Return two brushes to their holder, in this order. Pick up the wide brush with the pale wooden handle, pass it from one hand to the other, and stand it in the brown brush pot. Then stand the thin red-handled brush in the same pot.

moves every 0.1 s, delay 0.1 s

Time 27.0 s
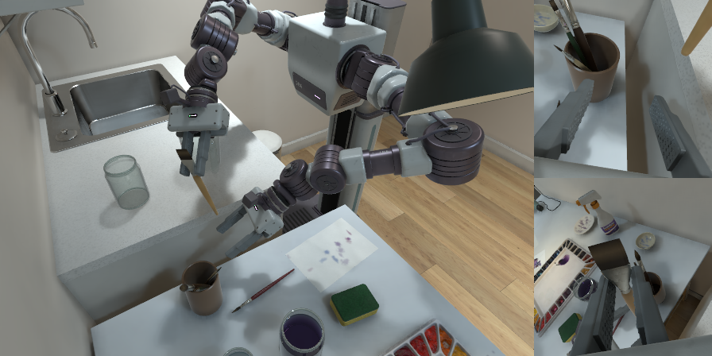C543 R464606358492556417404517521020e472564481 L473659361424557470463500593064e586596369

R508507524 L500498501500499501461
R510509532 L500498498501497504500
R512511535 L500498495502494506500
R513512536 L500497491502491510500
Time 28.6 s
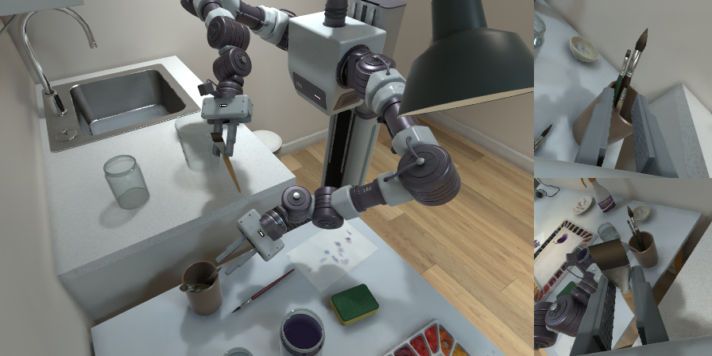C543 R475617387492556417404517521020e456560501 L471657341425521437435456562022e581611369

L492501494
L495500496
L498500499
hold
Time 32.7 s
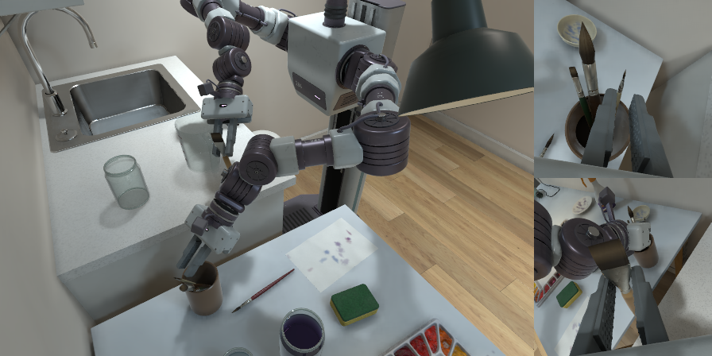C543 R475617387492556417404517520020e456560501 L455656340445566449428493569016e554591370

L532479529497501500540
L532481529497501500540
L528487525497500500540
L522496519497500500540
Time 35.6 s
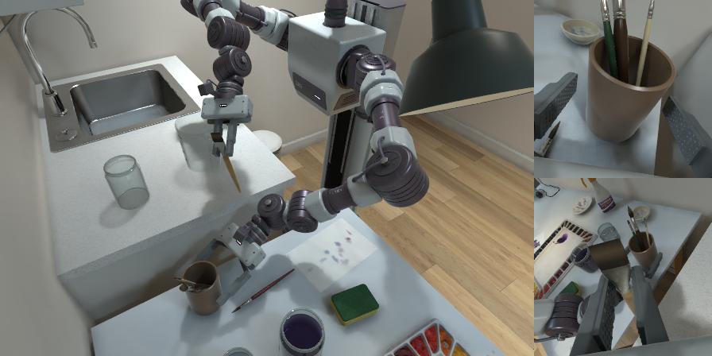C543 R475617387492556417404517521020e456560501 L462675344430534437433500575104e565612369

L490501493
L494499496
L498500499499500500500
L499499501
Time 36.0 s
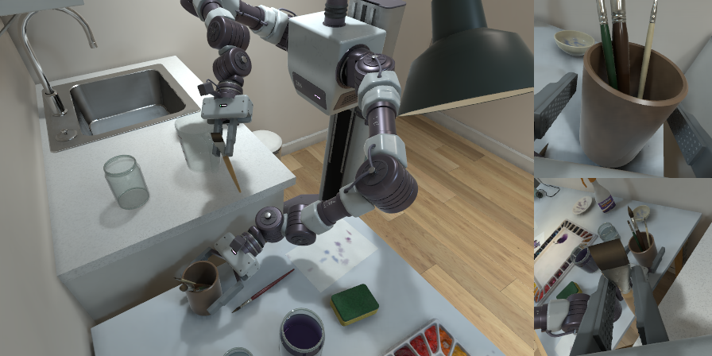C543 R475617387492556417404517521020e456559501 L458676340427526437435500576104e561618370

hold
hold
L500499501500500500460
hold
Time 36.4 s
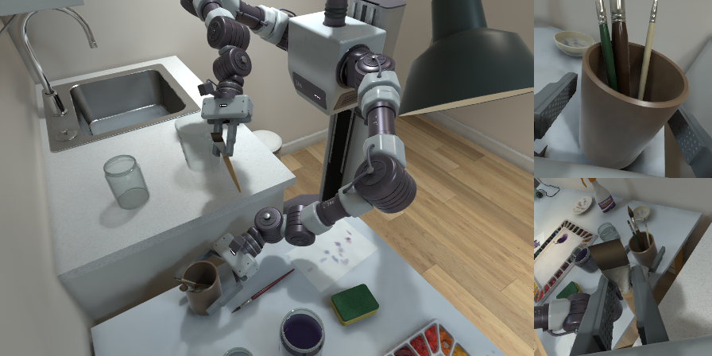C543 R475617387492556417404517521020e456559501 L458676340427526437435500576104e561618370

hold
hold
hold
hold
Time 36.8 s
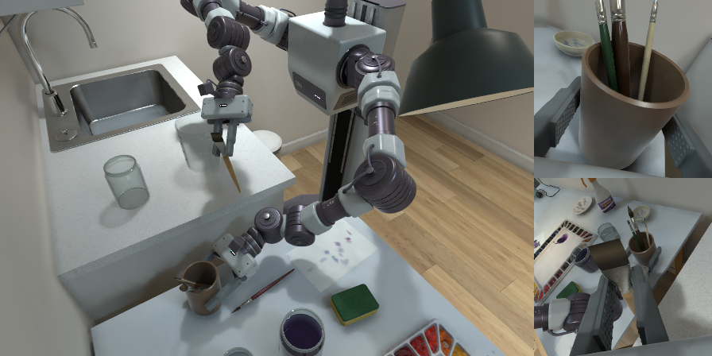C543 R475617387492556417404517521020e456559501 L458676340427526437435500576079e561618370

hold
hold
L501497502
L501496502
L504493504500501501500
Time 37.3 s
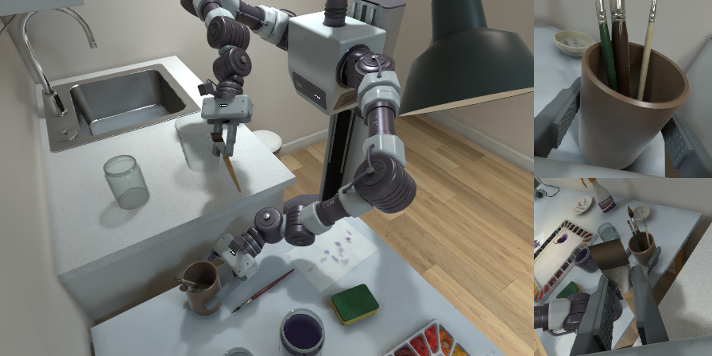C543 R475617387492556417404517521020e456559501 L458676340427526437435500576079e561618370

L507491507500503501500
L515491514499505500500
L521492520499507500500e528503499
R502499498 L528495526500509501500e533502499
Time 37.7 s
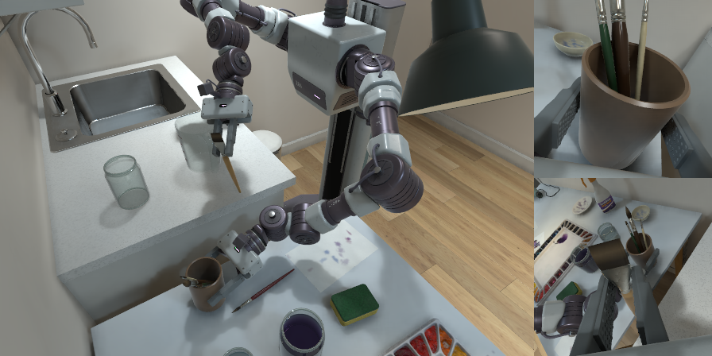C543 R475617387492556417404517521020e456559501 L461674342424526440438500578079e565616370

R505499492500499501500e506502491 L532497529500511501500e537501500
R509499482500497501500e511504483 L533498530499512501500e539501503
R512498473499495502500e514507477 L533498530499512500500e540501504
R516501465499494502500e518512471 L531500528500511500500e534498505
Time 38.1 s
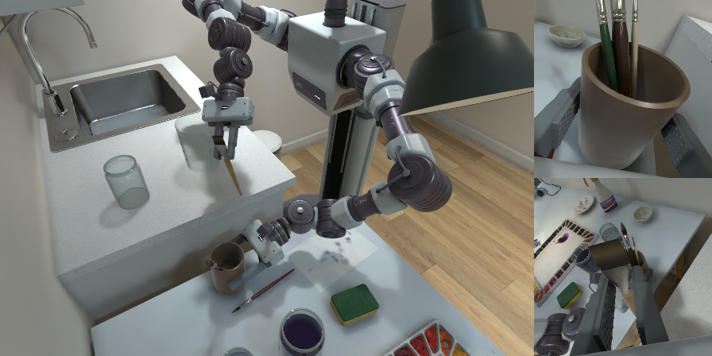C543 R476617383493556417403516519020e458560498 L473673353417526451449500586079e581617370

R518502461499493502500 L527501526500510501500e526496504
R520505462499493502500 L520503519500508501500e516498503
R521508465499493502500 L513504513
R520510470499494502500 L506503507500502500500
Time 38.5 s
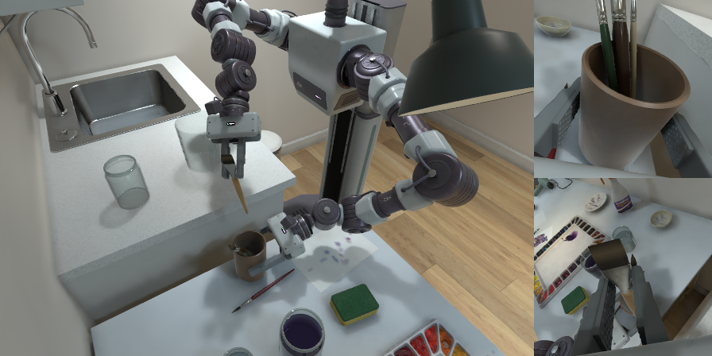C543 R483618367500556417401514510020e466565486 L484674362411526463462500592079e592616371

R518511475499494502500 L502503504
R514508482499496502500
R510505489499497501500 L500500502
R505501496
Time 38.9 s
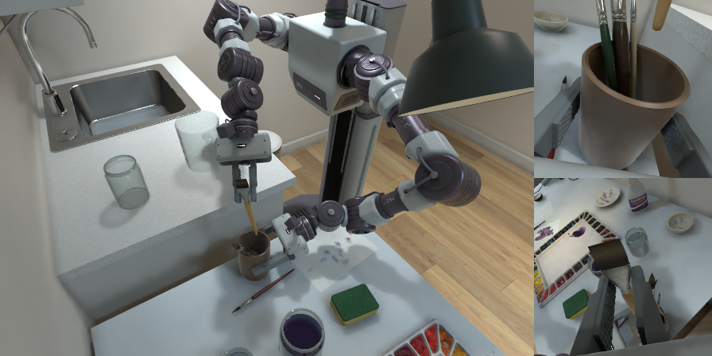C543 R490623355505555417401511501020e474571477 L485676363410526465463500593079e593616371

hold
R501499502
hold
hold
R501502502
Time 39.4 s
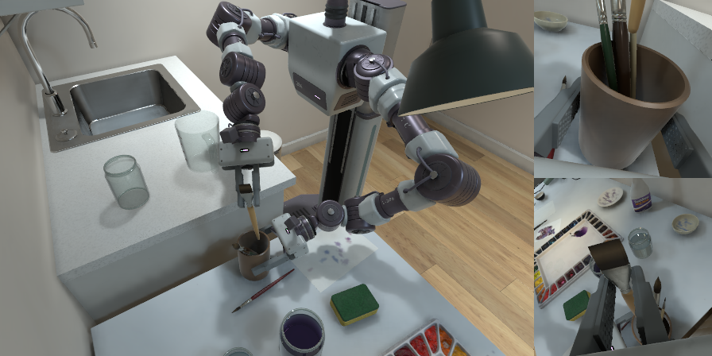C543 R491624354506555417401511500020e476573475 L485676363410526465463500593079e593616371

R501506503
R502514504
R503522505
R505531506
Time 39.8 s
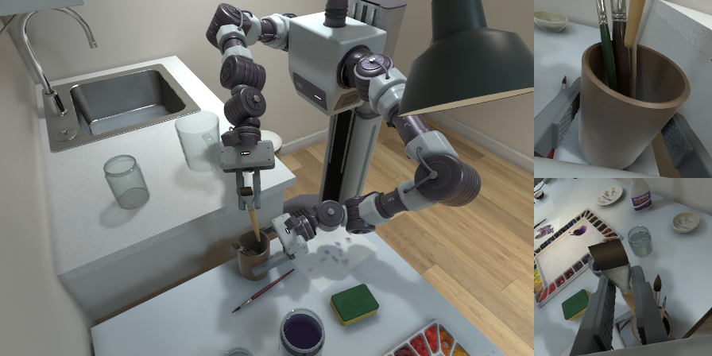C543 R491627354506555417401511500020e475574475 L485676363410526465463500593079e593616371

R505537507
R505538508
R504537507
R504533506e496528497
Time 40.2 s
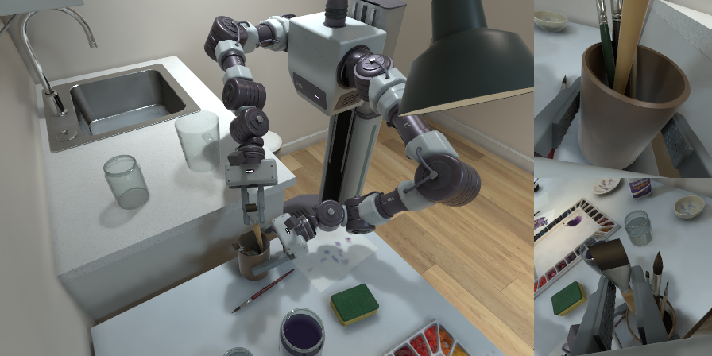C543 R493641356506555417401511500020e472582474 L485676363410526465463500593079e593616371

R504528506e497526497
R503520505
R502512504
R501506502
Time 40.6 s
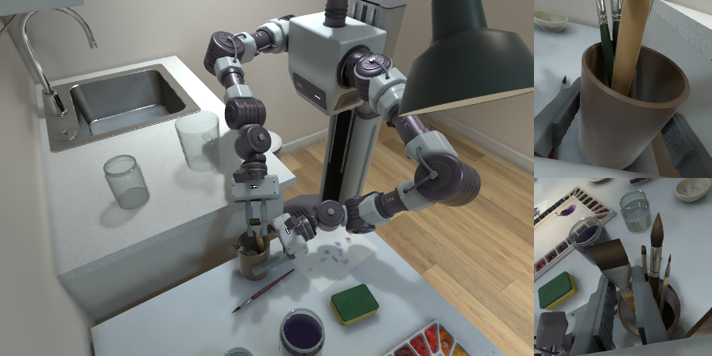C543 R494653358506555417401511500020e471591474 L485676363410526465463500593079e593616371

R500502502
R500500502
hold
hold
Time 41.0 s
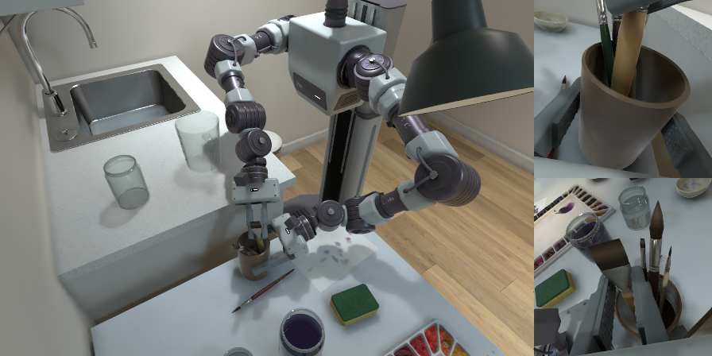C543 R495655358506555417401511500020e470592474 L485676363410526465463500593079e593616371

hold
R500499501500500500514
hold
R501499502
hold
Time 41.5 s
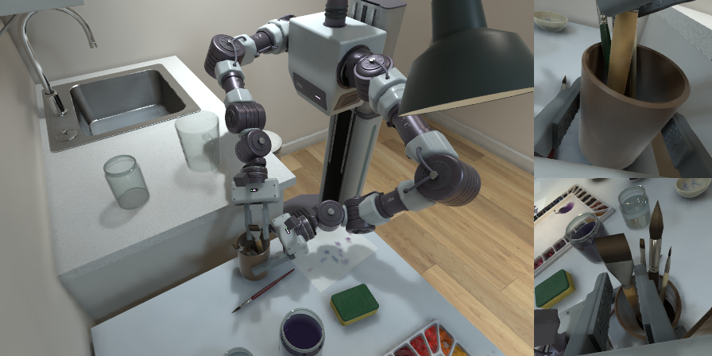C543 R495655358506555417401511500030e471593474 L485676363410526465463500593079e593616371

hold
hold
R500497502
R500494504
R500488509
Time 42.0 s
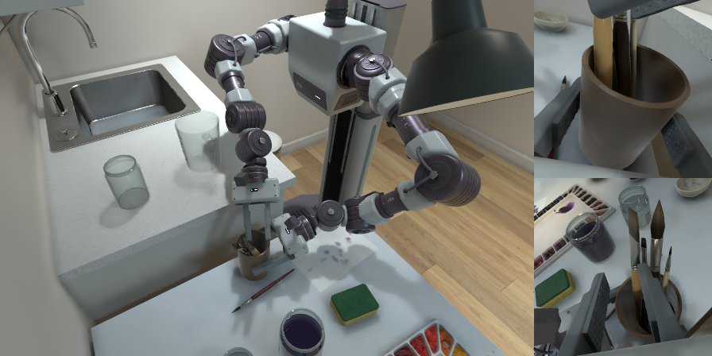C543 R495655358506555417401511500034e470592474 L485676363410526465463500593079e593616371

R499481516
R498473523 L500497501
R497466531 L499495501
R497460536 L496492497
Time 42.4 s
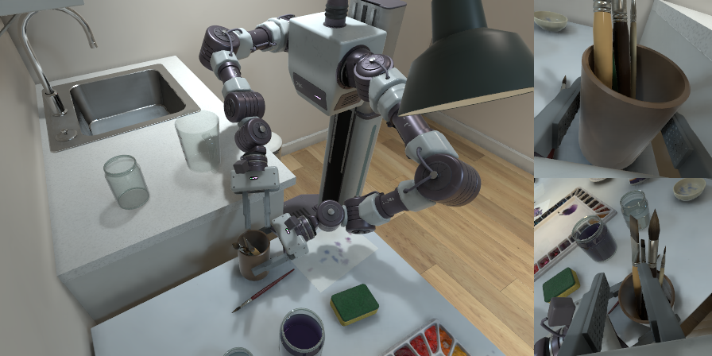C543 R494648363506555417401511500034e466586478 L485676363410526465463500593079e593616371

R498457541 L491490492
R498457541e485463530 L484491484
R498458540e488464530 L477494478
R498465533e492471526 L473496473
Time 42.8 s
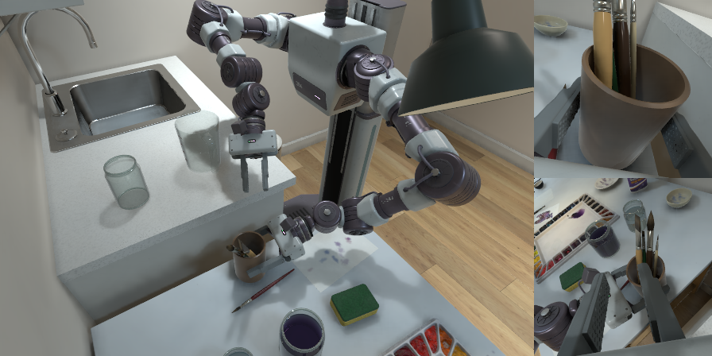C543 R493632379506555416401511500034e458572490 L482674360410526465463500593079e592615371

R499475524 L471497471499500500500
R500485515 L470497469
R500492508 L470498469
L471497470
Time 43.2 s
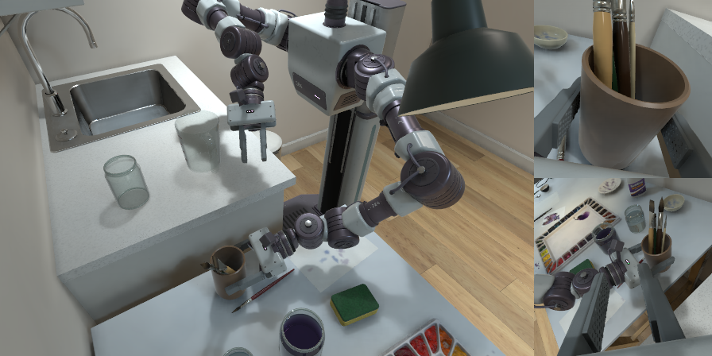C543 R493621389506555416401511500034e456562499 L470674348410526465464500593079e583615369

L472497471
L476498475
R501499502 L481501481
L488503489
